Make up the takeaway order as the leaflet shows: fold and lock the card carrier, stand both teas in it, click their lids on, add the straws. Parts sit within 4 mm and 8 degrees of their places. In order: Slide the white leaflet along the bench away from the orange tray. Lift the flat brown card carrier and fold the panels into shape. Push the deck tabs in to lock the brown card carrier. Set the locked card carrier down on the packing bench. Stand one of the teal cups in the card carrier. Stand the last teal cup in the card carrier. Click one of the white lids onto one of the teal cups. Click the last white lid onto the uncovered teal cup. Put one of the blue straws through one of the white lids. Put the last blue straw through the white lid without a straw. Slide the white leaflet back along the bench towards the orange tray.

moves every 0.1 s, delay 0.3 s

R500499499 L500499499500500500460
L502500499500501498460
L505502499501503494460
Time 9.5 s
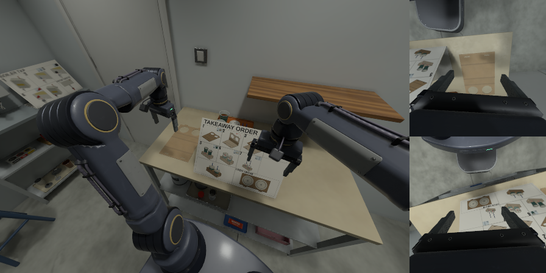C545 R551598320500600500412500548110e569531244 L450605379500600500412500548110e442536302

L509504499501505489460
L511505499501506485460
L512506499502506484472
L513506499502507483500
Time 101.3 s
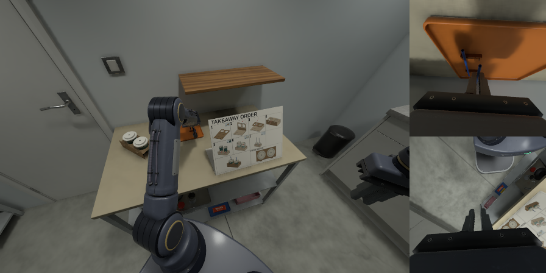C545 R596586289500600500412500548014e579534213 L469647434479575563403494476005e464554336

L499465467485511507500
L499466467485511507500
L498466467485511507500
L496467468485511507500
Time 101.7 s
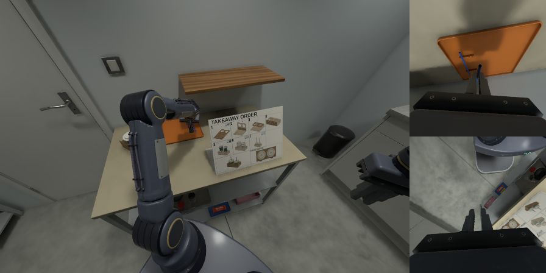C545 R597586289500600500412500548014e579534213 L469634421480585550402481493005e455546327

L493469469485511507500
L487475471485511507500
L480479473485511507500
L472485475485510508500
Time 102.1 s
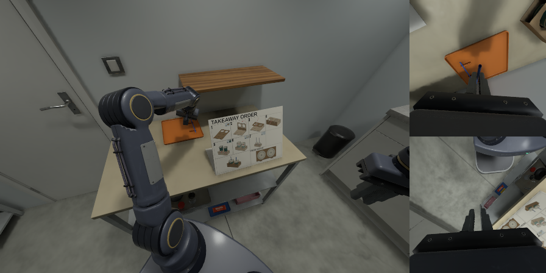C545 R597586289500600500412500548014e579534213 L468620409479591534405473514005e451542319

L467490477485510508500
L461495479485511507500
L457498480485511507500
L455499480485511507500
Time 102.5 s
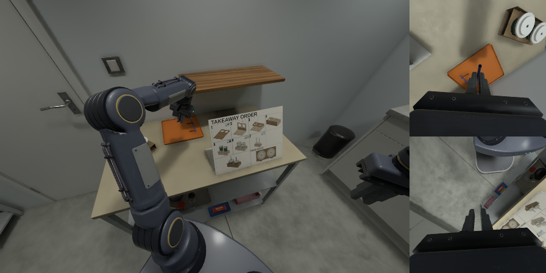C545 R597586289500600500412500548014e579534213 L458612397472595516413468537005e448540315

L456499480486511507500
L456499482486511507500
L457499484486510508500
L458499491485510508500
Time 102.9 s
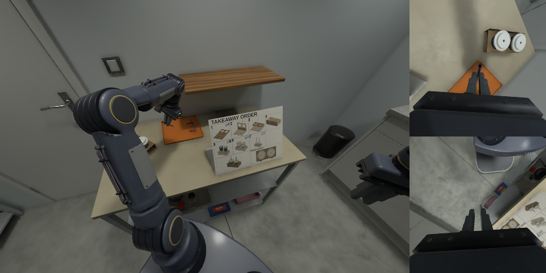C545 R597586289500600500412500548014e579534213 L443612390466594503422470555005e445540313

L461499498485511507500
L464500508486511507500
L466500516486511508500e498518529
L469501524486511508500
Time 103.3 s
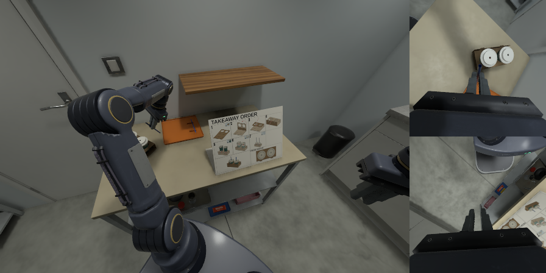C545 R597586289500600500412500548014e579534213 L425612385456589489434476571005e444541316

L470501530486511507500
L472501533486511507500
L474500532487510507500
L479500526490509506500
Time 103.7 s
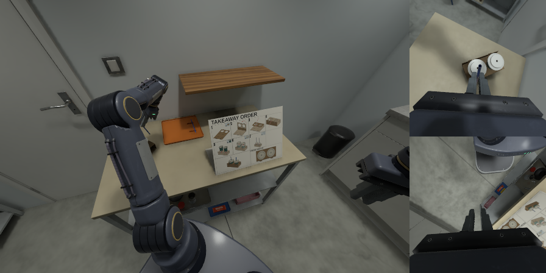C545 R597586289500600500412500548014e579534213 L410612394444580478450488586005e444551329

L484500520492507505500
L492499510
hold
hold
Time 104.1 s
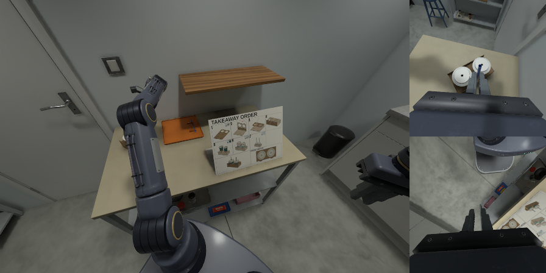C545 R597586289500600500412500548014e579534213 L401613405436572473461499592005e446565343

hold
hold
hold
hold
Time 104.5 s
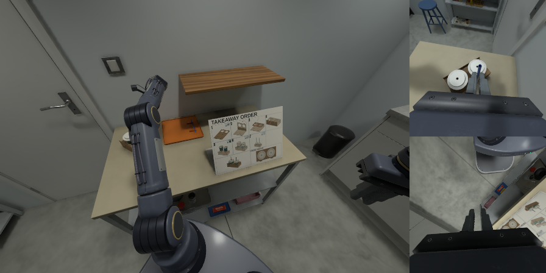C545 R597586289500600500412500548014e579534213 L400613406435571473462500592005e446566344

hold
hold
hold
hold
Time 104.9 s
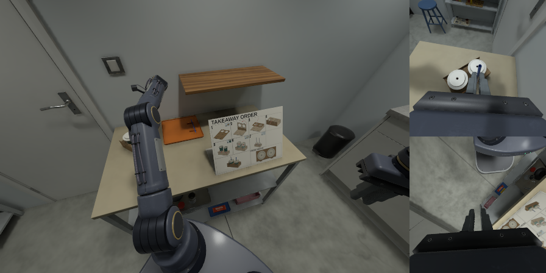C545 R597586289500600500412500548014e579534213 L400613406435571473462500593005e446566344

hold
L489499495
L478499491
L470499487500500500500
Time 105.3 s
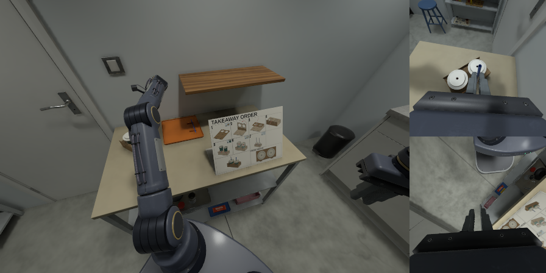C545 R597586289500600500412500548014e579534213 L400613406435571473462500592005e446566344

L468500487
L470502488
L476504490
L487507493
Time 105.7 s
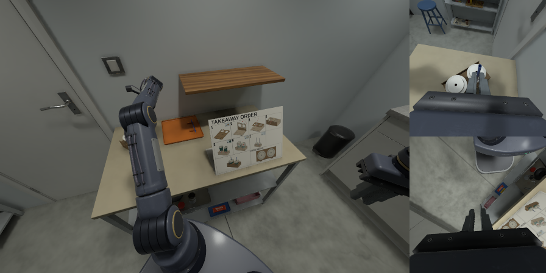C545 R597586289500600500412500548014e579534213 L391613402435571473462500593005e441564341

L495510496
L500514498
L500517499
L501523499
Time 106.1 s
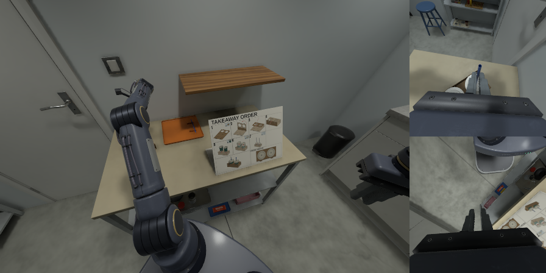C545 R597586289500600500412500548014e579534213 L383616399435571473462500593005e439564339

L501528499
L500531499
L500530499
L500525499
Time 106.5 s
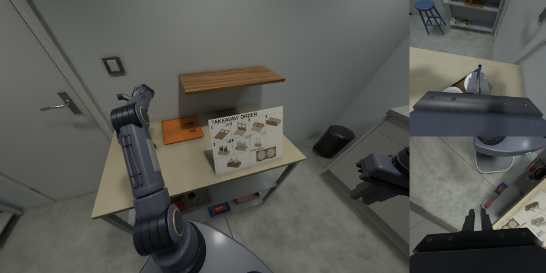C545 R597586289500600500412500548014e579534213 L383624399435571473462500593005e438566341

L501517499500500500517
L500509499
hold
hold
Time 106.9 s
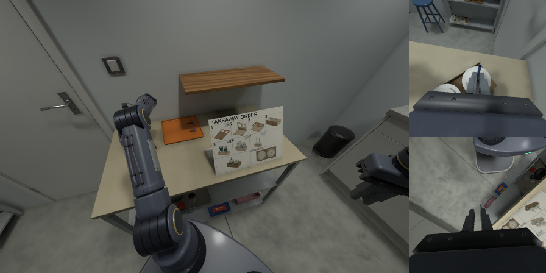C545 R597586289500600500412500548014e579534213 L383636399435571473462500593005e438569343

hold
hold
hold
hold
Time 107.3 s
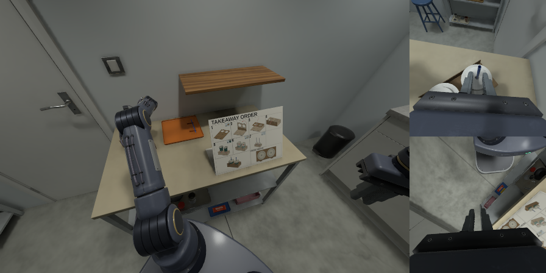C545 R597586289500600500412500548014e579534213 L383637399435571473462500593022e438570343

hold
hold
L501499498
hold
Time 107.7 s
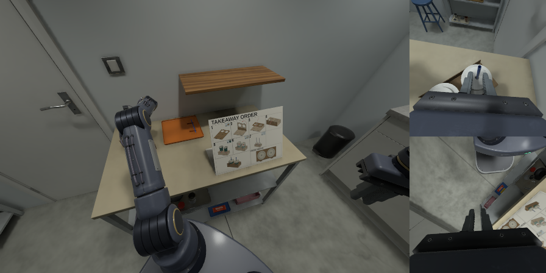C545 R597586289500600500412500548014e579534213 L383637399435571473462500593022e438569343

hold
hold
L506488501
L511476503
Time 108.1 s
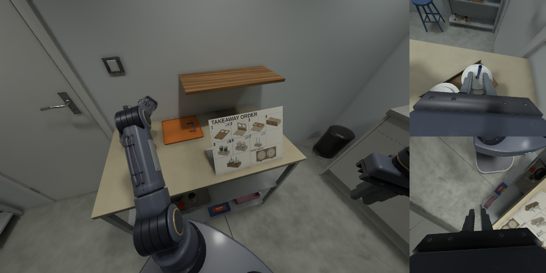C545 R597586289500600500412500548014e579534213 L383637399435571473462500593022e438569343

L515467505
L516466505500501500486
L521473506501505500500
L526485507503509500500e506484490
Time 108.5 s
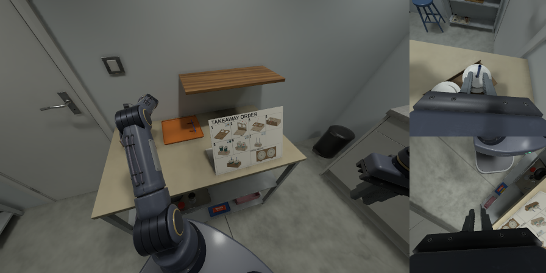C545 R597586289500600500412500548014e579534213 L386630401435571473462500593022e440567342

L530498509504514500500
L532507510505517500500
L533511510505518501500
L534511510506518501507
